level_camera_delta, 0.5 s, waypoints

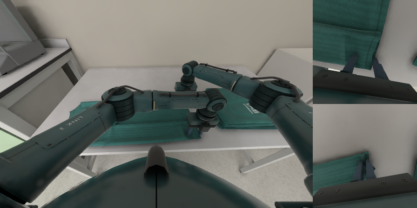R 161 447 471, 0 100 1, 100 0 3, 8. L 180 448 251, -4 100 -1, 100 4 4, 46. Base. Head 0 46. Camera 465, 0 72 70, 100 0 0

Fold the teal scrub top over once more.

R501504499499500500498 L500503500500500501494 B500500500
